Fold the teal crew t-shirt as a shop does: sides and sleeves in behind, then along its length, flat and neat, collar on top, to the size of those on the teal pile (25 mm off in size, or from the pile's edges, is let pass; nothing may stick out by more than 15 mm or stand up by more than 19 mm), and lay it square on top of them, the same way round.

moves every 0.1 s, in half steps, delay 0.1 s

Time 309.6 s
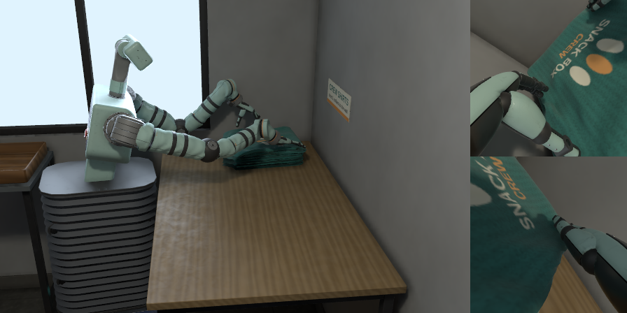C523 R557707734519598509588479542025t547587562i522621582m503628585e475672669 L517687785500600500402500480081t513510603i518411604m503410605e437689780

R496506498
R494506498
hold
R497500497m501500501
Rm501499502
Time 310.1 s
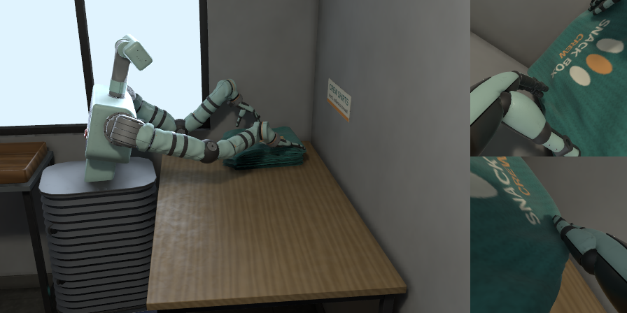C523 R557709734519598509588479542026t547587562i522621581m503630584e474673669 L516687785500600500402500480081t513510603i518411604m503410605e437689780

Ri500499501
Rm500498503
Ri500498501
hold
hold
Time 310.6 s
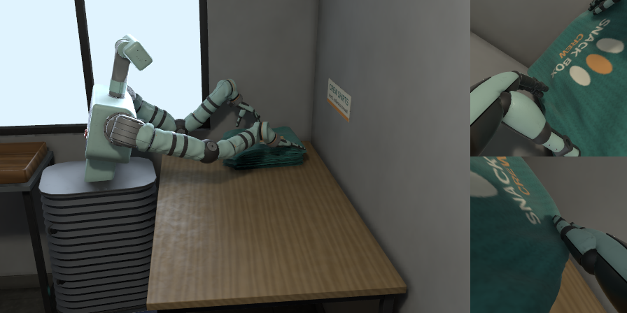C523 R557709734519598509588479542026t547587562i522621580m504630585e474673669 L516687786500600500402500480081t513510603i518411604m503410605e437689780

hold
Ri500498502
hold
Ri500498503
Ri500498503m500498501
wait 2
Ri500499502
hold
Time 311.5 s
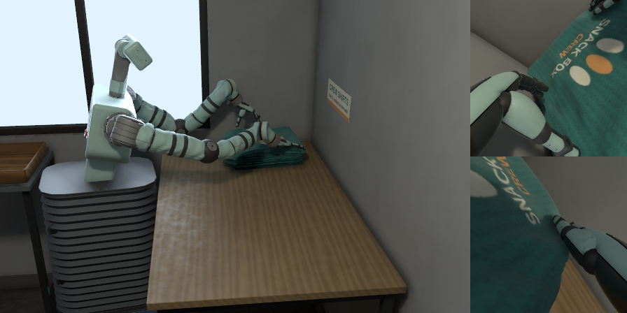C523 R557709734519598509588479542025t547587562i523620582m504629585e474673669 L516687786500600500402500480081t513510603i518411604m503410605e437689780

hold
Ri500499501
Rm501498502
R496498498m501498503
hold
Rm500498503
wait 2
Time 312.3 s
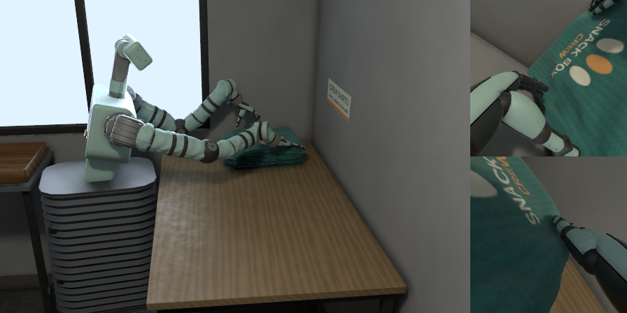C523 R557709734519598509588479542025t547587562i523621581m504629585e474673669 L516687785500600500402500480081t513510603i518411604m503410605e437689780

Ri500498501
hold
hold
Ri500499501m500497503
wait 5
Ri500499502m500498502
hold
hold
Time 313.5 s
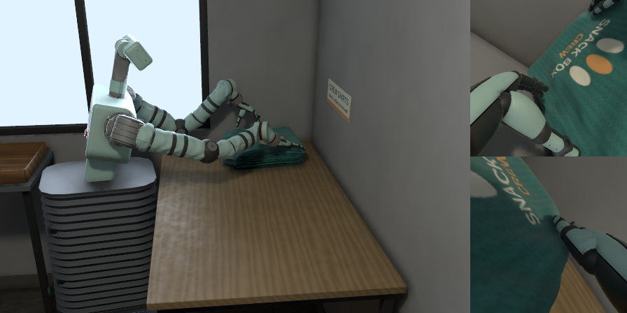C523 R557709734519598509588479542025t547587562i523621581m504629586e474673669 L516687786500600500402500480081t513510603i518411604m503410605e437689780

hold
hold
Rm501498503
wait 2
R496500498
R496502498
R494504498
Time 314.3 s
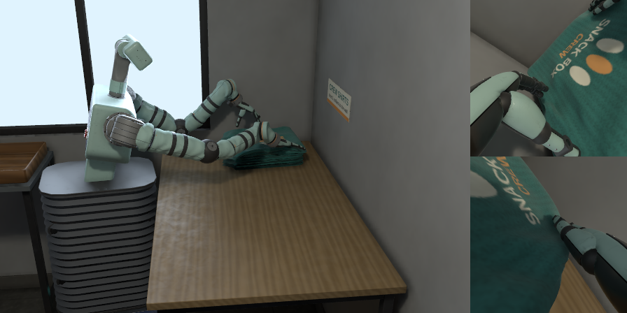C523 R557709734519598509588479542025t547587562i523621581m504629586e474673669 L516687785500600500402500480081t513510603i518411604m503410605e437689780

R494504498
hold
R496502498i499498502m500497503
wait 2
Rm500497504
Rm500496504
Ri500497503
Rm501496504
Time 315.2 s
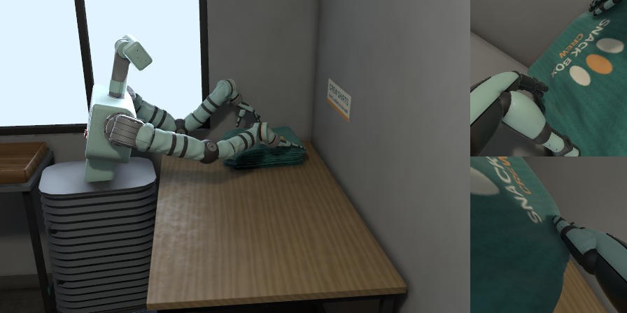C523 R557709734520598510588478542026t547587562i522621580m503629585e474673669 L516687786500600500402500480081t513510603i518411604m503410605e437689780

hold
Rm501496505
hold
Ri500497503
hold
Ri501497504
R496500498
R496492498m501495505
R494484498
R494476498
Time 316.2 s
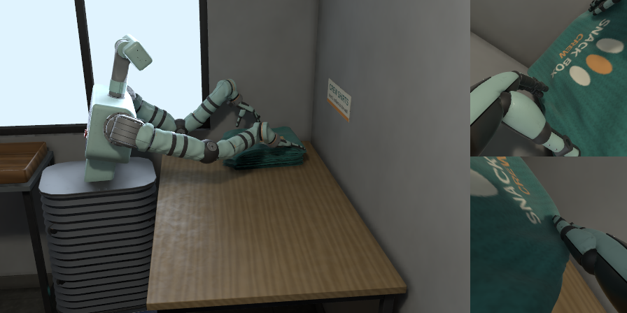C523 R557708734520598509588478542024t547587562i523619583m504628587e474673669 L516687785500600500402500480081t513510603i518411604m503410605e437689780

R494468500i500499501m500498502
R494464500i500501499
R491464496i499502497m499503497
R488466493
R487468490m500503497
